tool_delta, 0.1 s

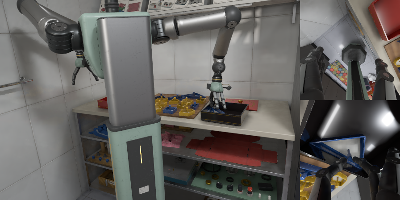R 361 426 1295, -16 98 -12, 20 -9 -98, 13, tips 0 -17 145, 23 95 136, 0 14 147, -23 95 136. L -436 234 1405, 0 100 0, 92 0 39, 126, tips 0 76 145, 23 -74 147, 0 -74 147, -23 -74 147. Base. Camera 495, -2 27 96, 100 7 0

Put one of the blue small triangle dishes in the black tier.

R489489474500501497511t500494500i500502498m500507500r500502498 L500500500500500500500 B500500500
